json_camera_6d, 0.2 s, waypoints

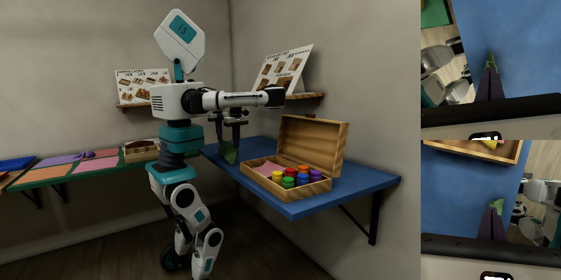R 147 31 1218, 5 96 27, -92 15 -35, 2. L 62 -10 1419, 9 98 18, 92 -15 36, 2. Base. Camera 1234, -8 -97 -23
{"right": {"position": [0.147, 0.031, 1.218], "rotation": [0.381, 0.234, -0.894, -0.923, 0.150, -0.354], "gripper": 0.002}, "left": {"position": [0.062, -0.010, 1.419], "rotation": [-0.379, -0.132, 0.916, 0.921, -0.149, 0.360], "gripper": 0.002}, "base": [0.000, 0.000, 0.000]}

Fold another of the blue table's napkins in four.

{"right": {"position": [0.183, 0.049, 1.237], "rotation": [0.395, 0.233, -0.889, -0.917, 0.155, -0.367], "gripper": 0.000}, "left": {"position": [0.098, 0.007, 1.437], "rotation": [-0.388, -0.133, 0.912, 0.917, -0.160, 0.367], "gripper": 0.001}, "base": [0.000, 0.000, -0.001]}
